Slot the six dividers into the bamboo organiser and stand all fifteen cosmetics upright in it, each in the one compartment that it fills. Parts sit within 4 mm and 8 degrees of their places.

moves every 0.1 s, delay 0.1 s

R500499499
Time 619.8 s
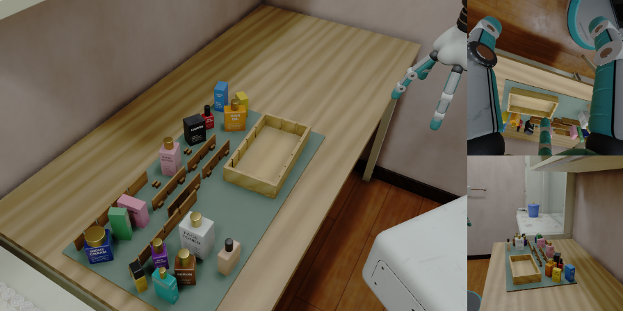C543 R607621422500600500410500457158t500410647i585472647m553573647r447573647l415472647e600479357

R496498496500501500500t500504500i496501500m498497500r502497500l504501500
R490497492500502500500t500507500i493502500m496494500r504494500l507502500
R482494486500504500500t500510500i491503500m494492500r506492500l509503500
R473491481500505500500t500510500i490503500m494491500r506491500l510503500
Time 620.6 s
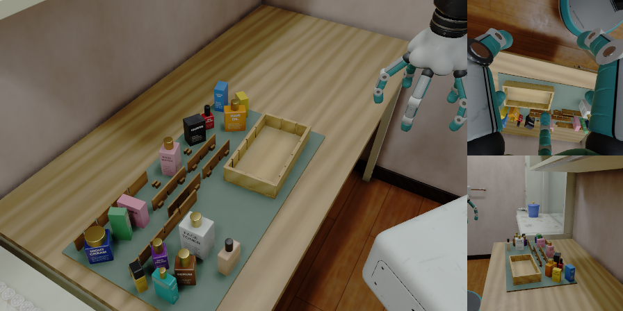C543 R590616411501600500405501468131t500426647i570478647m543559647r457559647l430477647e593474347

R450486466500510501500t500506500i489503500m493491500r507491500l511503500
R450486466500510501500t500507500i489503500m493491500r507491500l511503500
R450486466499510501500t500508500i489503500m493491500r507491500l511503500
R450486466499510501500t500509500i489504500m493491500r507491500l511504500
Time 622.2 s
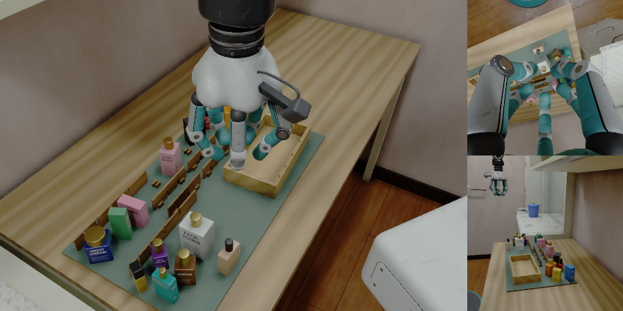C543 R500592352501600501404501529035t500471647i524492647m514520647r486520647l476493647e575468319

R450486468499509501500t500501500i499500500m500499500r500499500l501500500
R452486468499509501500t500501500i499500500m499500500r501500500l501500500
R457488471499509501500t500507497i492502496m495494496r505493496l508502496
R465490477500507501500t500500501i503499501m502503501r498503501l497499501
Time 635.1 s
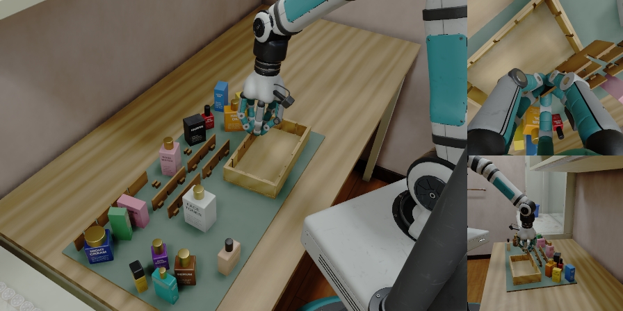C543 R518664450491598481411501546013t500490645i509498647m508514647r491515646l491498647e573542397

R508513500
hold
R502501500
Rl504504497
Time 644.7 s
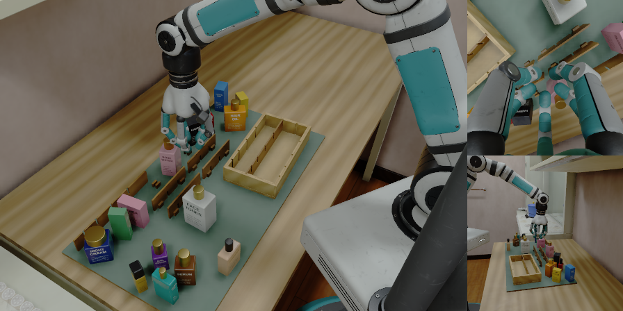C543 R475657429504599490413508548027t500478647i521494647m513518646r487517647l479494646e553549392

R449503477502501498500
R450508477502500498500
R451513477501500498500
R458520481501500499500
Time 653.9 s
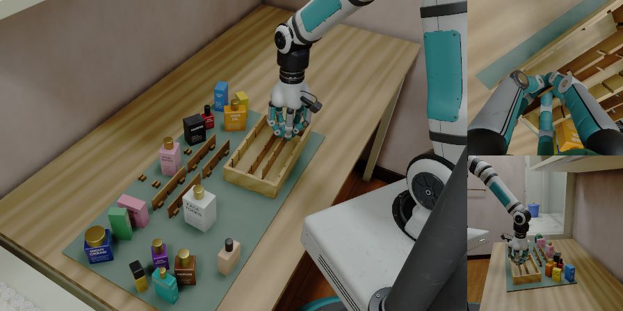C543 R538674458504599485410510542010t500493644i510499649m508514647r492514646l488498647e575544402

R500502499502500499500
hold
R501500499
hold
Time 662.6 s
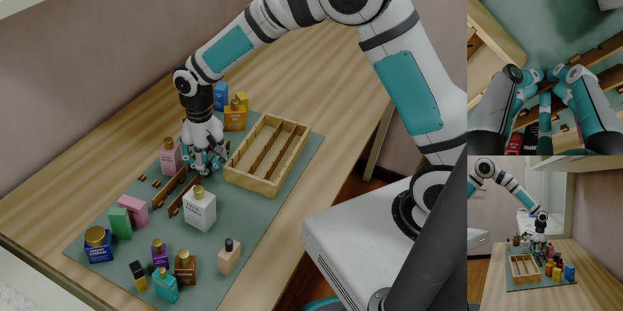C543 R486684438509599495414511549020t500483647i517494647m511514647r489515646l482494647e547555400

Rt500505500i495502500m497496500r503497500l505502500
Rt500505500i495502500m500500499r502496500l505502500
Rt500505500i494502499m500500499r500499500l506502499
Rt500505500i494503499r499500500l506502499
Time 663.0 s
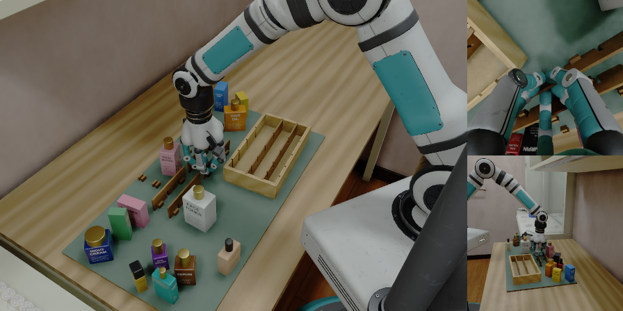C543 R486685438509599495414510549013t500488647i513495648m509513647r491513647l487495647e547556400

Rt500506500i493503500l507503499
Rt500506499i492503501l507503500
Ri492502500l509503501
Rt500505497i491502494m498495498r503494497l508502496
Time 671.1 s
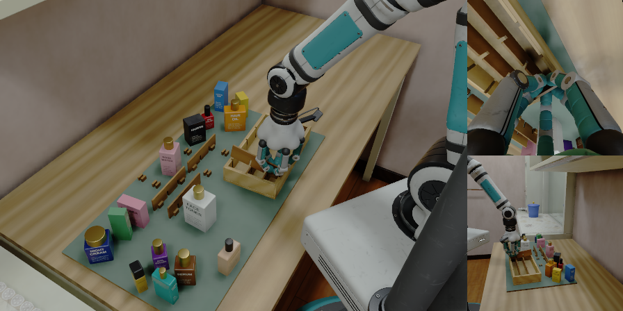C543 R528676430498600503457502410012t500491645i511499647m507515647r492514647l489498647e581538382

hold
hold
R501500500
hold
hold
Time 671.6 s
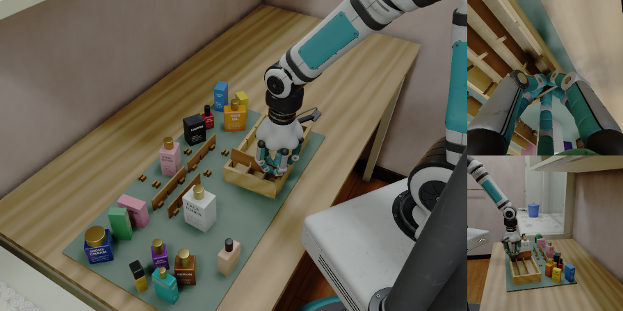C543 R528676430499600502457502410012t500491645i511499647m508515647r492514647l489498647e579538383

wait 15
R502499499
R503498499
R502498499500501499500
R501499500
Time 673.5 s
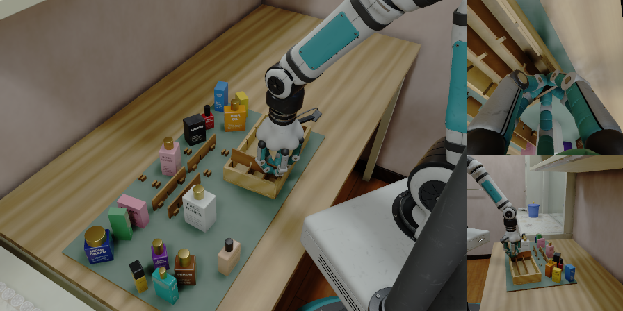C543 R528676430499600502457502410012t500491645i511499647m508515647r492514647l489498647e580538383

R500501500499500498500
R500502501498500497500
R499502501498500496500
R499501501498500497500
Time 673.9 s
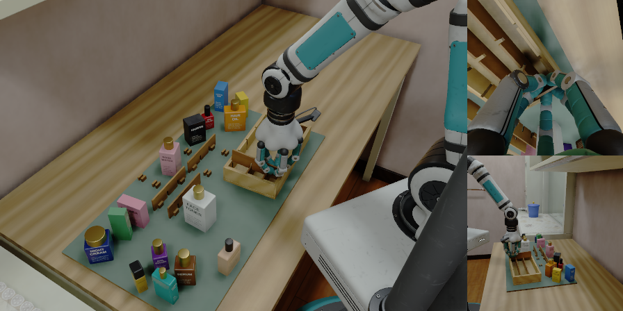C543 R528677430502600501457502410012t500491645i511499647m508515647r492514647l489498647e578538384

R500501500499500498500l503503498
Rl503503498
hold
hold
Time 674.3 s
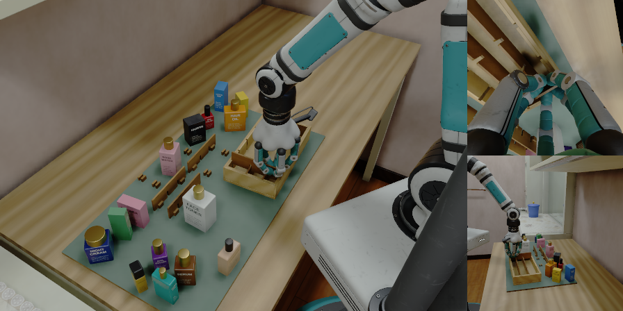C543 R528677430506600499457502410012t500491645i511499647m508515647r492514647l489498647e576539386

hold
R501499500
Ri496504498
hold
Ri496504497
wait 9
R501499500499500499500
R501499500498500498500
R501500500499500498500
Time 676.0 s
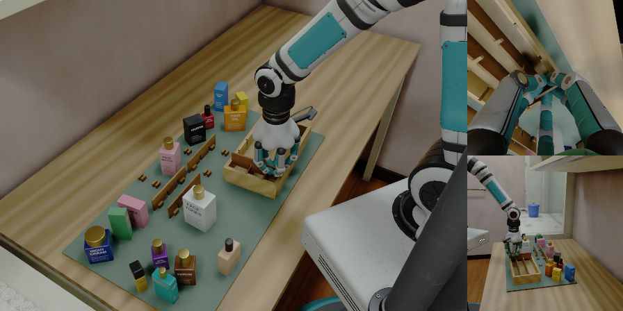C543 R528677430507600498457501410012t500491645i511499647m508515647r492514647l489498647e576539386

R501501500
R501503499
R501504499t500501498
Rt500497499i500502499m500496498r500496498l499502499
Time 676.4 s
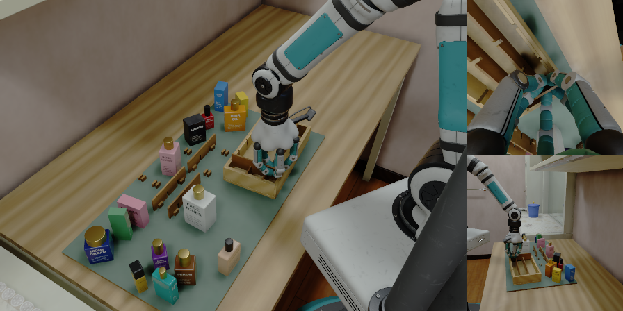C543 R528678430508600498457502410012t500491645i511499647m508515647r492514647l489498647e574540387

R501500500t500490500i508499500m503500499r497500499l492500500
Rt500485501i513498500m504502500r496502500l487498501
Ri513497500m505502500r495503500l488498501
Rt500494501i509497500m504502500l491497500
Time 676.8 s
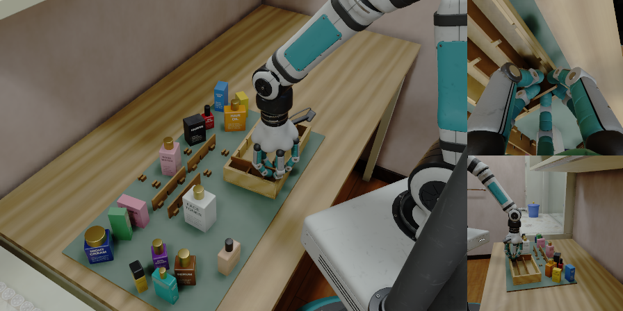C543 R528679430509600498457502410022t500480645i518497647m510516646r490516646l483497646e574540387

Ri503498500m502501500l493497501
Ri499499500l496496501
Rr501500500
Rt500501500r501500500l499497501
Ri498499500l500497501
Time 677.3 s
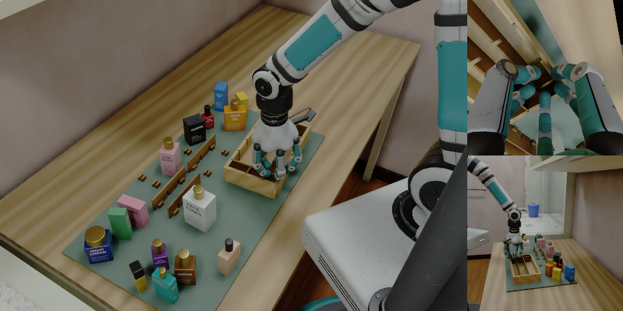C543 R528679430508600498457502410028t500477646i522495647m513517646r487517646l477494646e574540387

R501499500500501500500t500499500i501498500m501502500r499502500l498496501
R498493502500504500500
R493488504501509501500t500499501
R484485509502518502500i500499500l500501500
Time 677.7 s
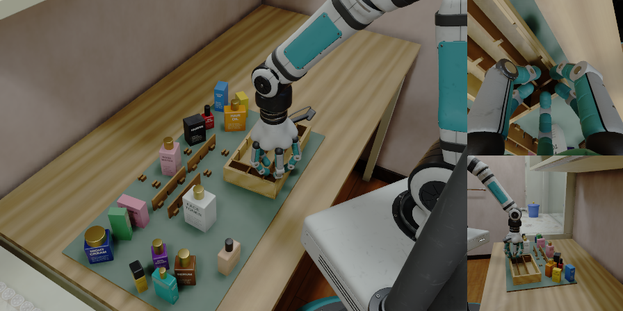C543 R527677430508600498453502412030t500476646i522493646m514518646r487519646l476490647e574540387

R476486513503526503500l501502500
R470489516503532503500l502503500
R467493517503535503500
R467496518503536504500l501501500
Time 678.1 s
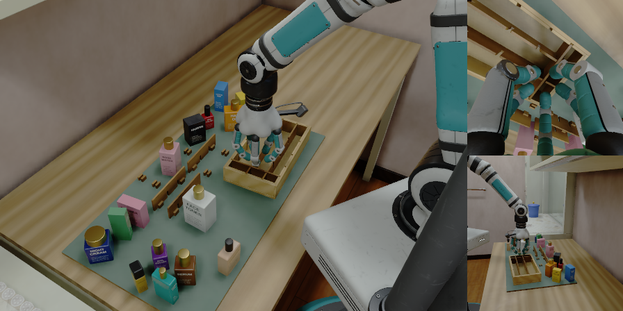C543 R516672436504600499422503437031t500477647i522492646m514519646r487519647l477492647e572540388

R467497518502537505500
R468498518502537505500
R467500518501536505500
R467503517501536505500
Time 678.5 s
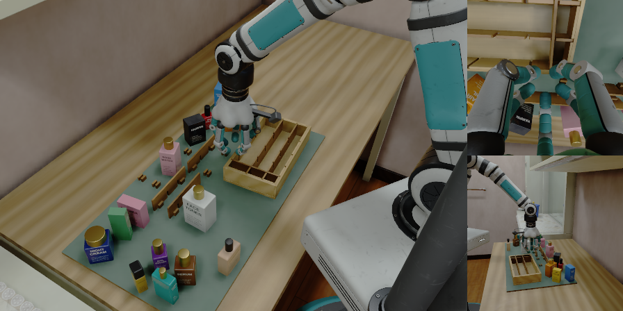C543 R501671444498600502401499486031t500477647i522492646m514519646r487519647l478493647e565544393

R468505517501536506500
R470508516500533506500
R475510514499529505500
R483512510500520504500
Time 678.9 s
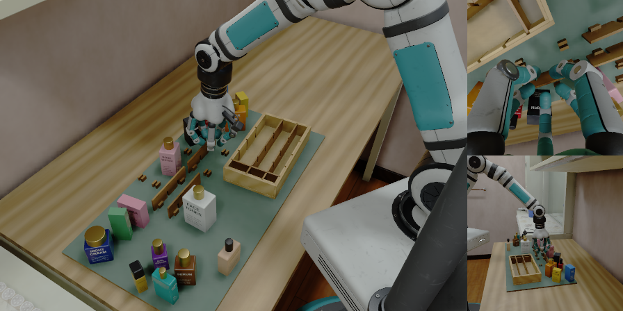C543 R487674451493600504407492536031t500477647i522492646m514519646r487519647l478493647e557549399

R491511505500511502500
R498506501500504501500
hold
hold
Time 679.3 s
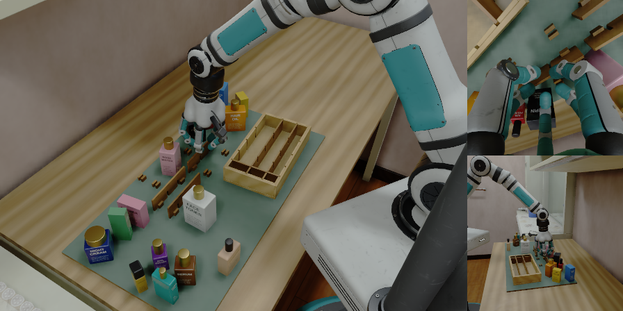C543 R483678454491599505414490549031t500477647i522492646m514519646r487519647l478493647e552553402

R501499500
R501501500
R501507500
R501513500t500502500i499501500m499499500r501498500l502501500
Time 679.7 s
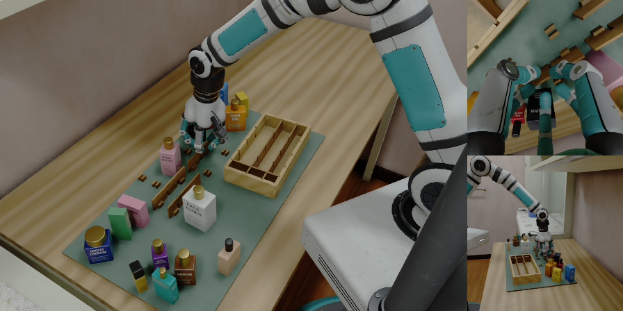C543 R483679454491599505414490549031t500477647i522492646m514519646r487519647l478493647e552553402

R501515499t500505500i496502500m498497500r502496500l505502500
R501512499t500505500
R501507499t500505500i495502500m497497500r503496500l505502500
Rt500505500i495502500m497496500r503496500l506502500
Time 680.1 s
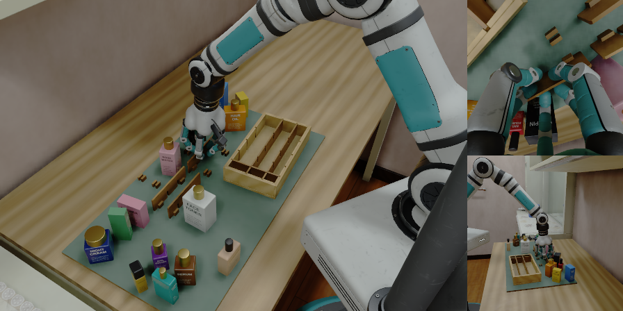C543 R483685454491599505414490549025t500480647i520494647m512517646r488517647l481494647e550555404

Rt500505500i495501500r503496500l506502500
Rt500505500i495501500m497496500r503496500l506502499
Rt500505500i495502500m497496500r500499500l506502499
Rt500505500i495502500m497496500l506502499
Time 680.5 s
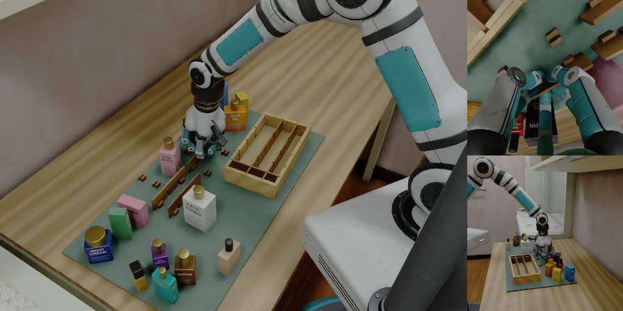C543 R483685454491599505414490549014t500487647i514495647m509514647r491513647l487495647e550555404

Rt500506499i494502499m500500499l506502499
Rt500506499i494503499m501500499l507503500
R502498500t500507499i492503500r500499499l508503501
R501491500i492503501
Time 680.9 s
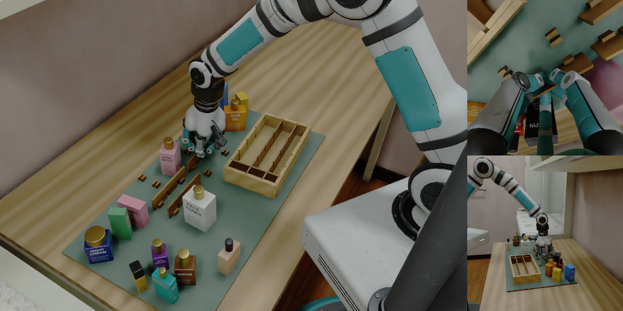C543 R483685454491599505414490549013t500490648i511497648m509515647r490514648l489497649e550555404

R502484500500501500500t500504498i492502498m498495498r503495498l509502496
R506478499500505500500t500505496i493502493m497493497r504493497l509502492
R512475499499511500500
R521475499498521500500r503494497l508502493
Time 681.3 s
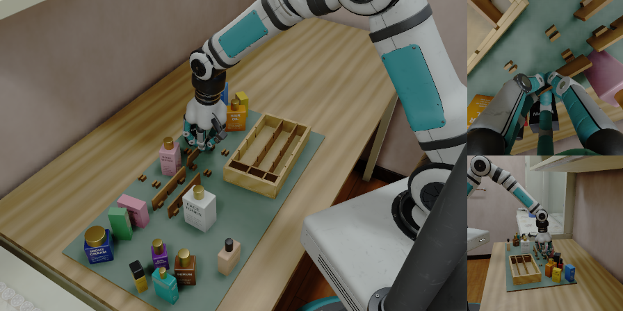C543 R484678453491599505416490554012t500491648i510498649m509514647r492514647l491498650e552553402

R528478499498529499500l507502495
R532482498498533499500t500504497i494502496
R533485498498534499500
R534487498498534499500l507503496
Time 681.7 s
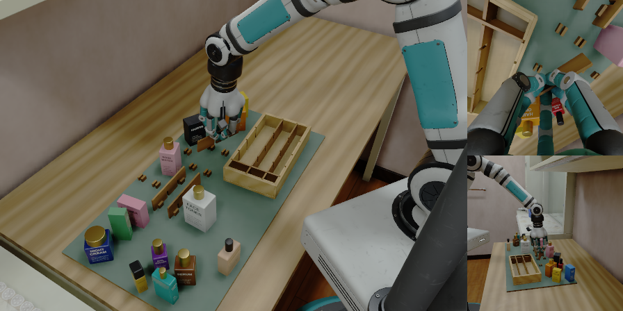C543 R496670453494600506446492584011t500491647i510497647m509513647r492514647l491498648e561547398

R534489498498534499500
R533491499499534499500t500504498i495502497
R533493499499534498500l506503496
R533496498499534498500i495503497
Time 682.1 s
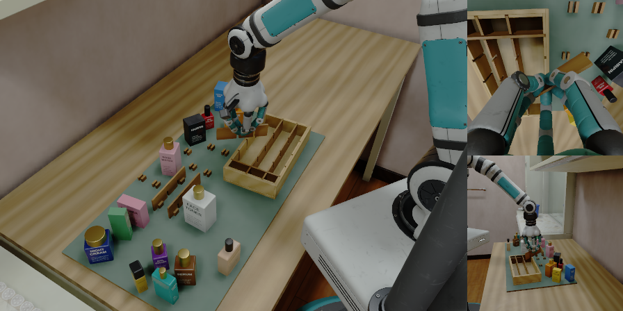C543 R510666453498600505493495600011t500491647i510497647m509513647r492514647l491498648e569542393

R533499498499533499500t500503498
R529503498500529499500l506504496
R522507499501523499500
R513511499500514499500t500503498l505504496
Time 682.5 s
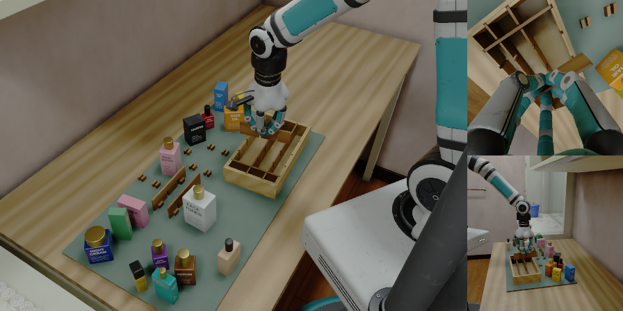C543 R522666452501600504534496594011t500491647i510497647m509513647r492514647l490498648e575540391

R506511499500506499500
R503507500i496503497
Rt500503498l505504497
hold
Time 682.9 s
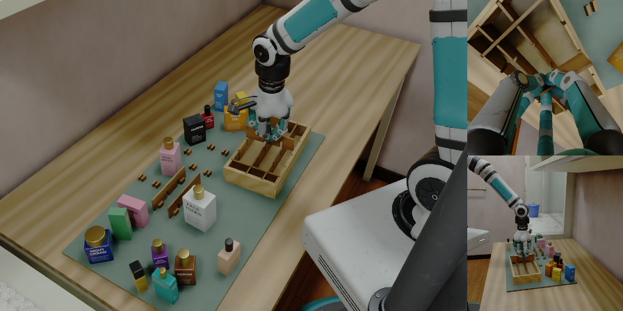C543 R525671452503600504546495589011t500491646i510497647m509513647r492514647l490498647e574541392

hold
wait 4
Rl504505497
Rt500502498
Ri497504497
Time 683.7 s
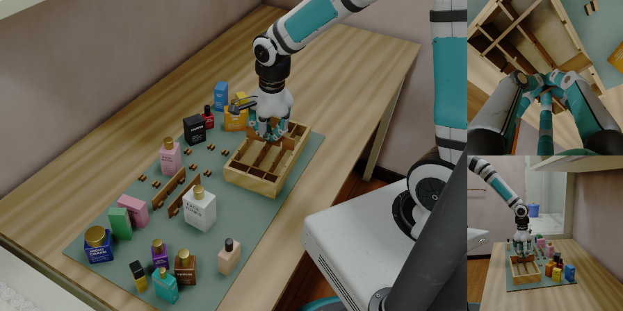C543 R525670452503600504546495589011t500490646i510497647m509513647r492514647l490498648e574541392

R501499499
hold
Ri497504498
hold
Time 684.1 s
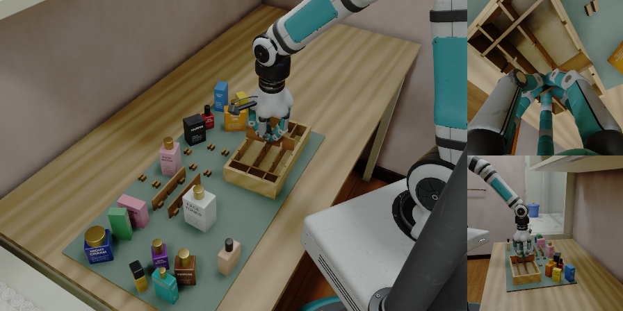C543 R525670452503600504546495589012t500490645i511497646m509513647r492514647l490498647e574541392

hold
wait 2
R501499500500500501500
R501499500499500503500
R501499500499501505500
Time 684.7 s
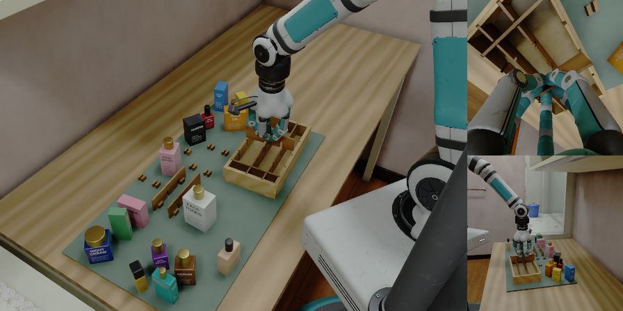C543 R525670452503600504546495589012t500490645i511497647m509513647r492514647l490498647e574541392

R502499500499502506500
R502499500499501505500
R501499500499501503500
R501501499l503505497
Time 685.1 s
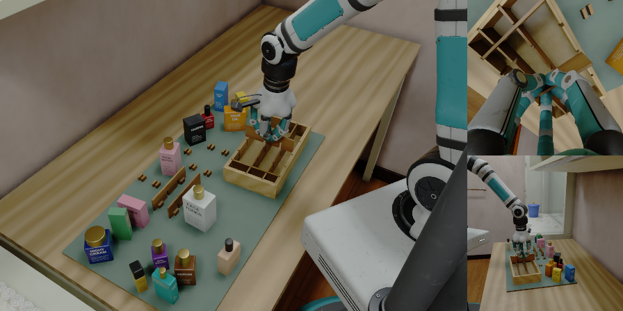C543 R525670452496600503547500588012t500490645i511497647m509513647r492514647l490498647e576540391

R501503499
R501504499
R501505500
R502504499500500501500
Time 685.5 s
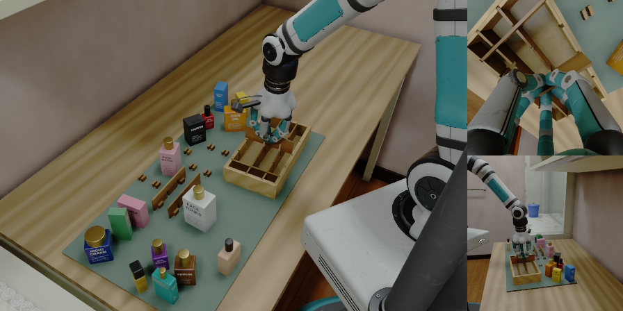C543 R525672452495600502548500588012t500490645i511497647m508513647r492514647l490498647e576541392

R503503499
R504502498
R504502498499499498500
R503503499499499497500
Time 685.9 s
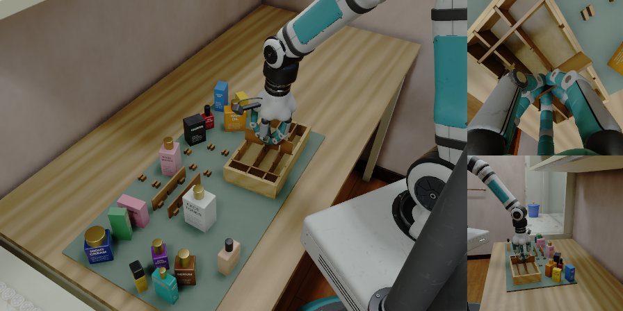C543 R525673452494600502548501588012t500490645i511497647m509514647r494514647l491498647e576541393

R501504499498500497500
R500504499498500497500t500502499
R500504500
R501502500500500499500
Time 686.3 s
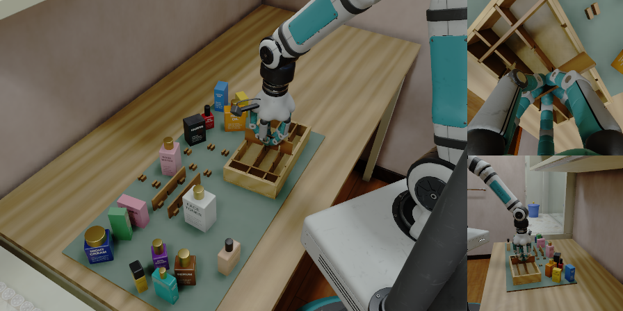C543 R525674452498600500547501588011t500490645i511498647m508514647r494514647l490498647e574542395

Rl503505498
hold
hold
hold
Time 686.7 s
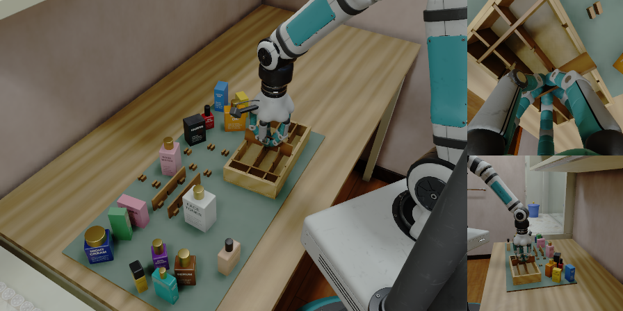C543 R525675452499600500547500588012t500490645i510498646m508514647r494514647l490498647e573542395

hold
hold
hold
Rt500501498
hold
hold
Rt500502499
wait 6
R503498500495501502500
R505498501491502504500
R504499501493501503500l504504497
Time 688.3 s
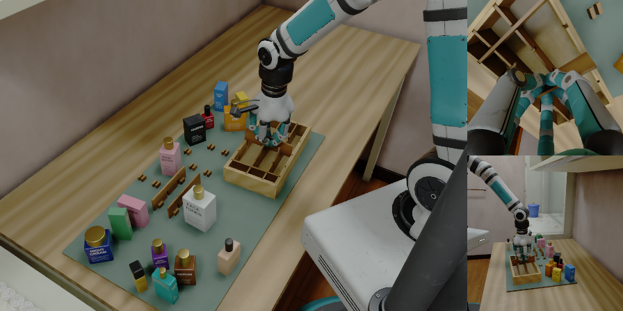C543 R525675452498600498548503588012t500490645i510498646m508514647r494514647l490498647e573542396

hold
R500500499499500499500
R500502500499500498500
R500503500499500498500
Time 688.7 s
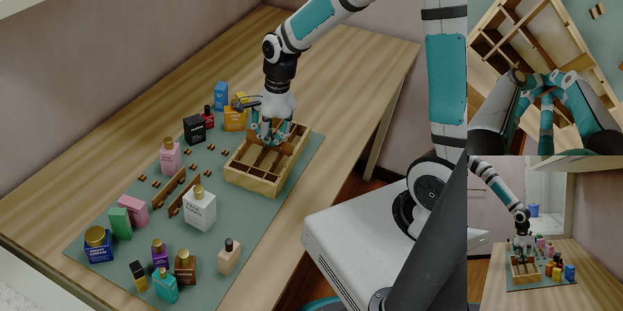C543 R526675452496600491548510587012t500490645i510497646m508514647r494514647l490498647e573543398

R501503500499500498500l504504498
hold
hold
hold
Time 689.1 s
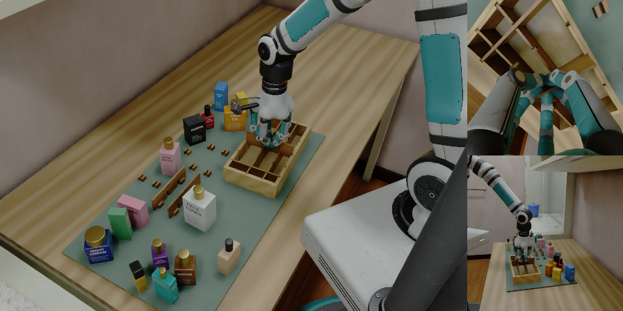C543 R526676452499599490549509587012t500490645i510497647m508514647r494514647l490498647e571544400

hold
hold
Rl504504497
R501499499
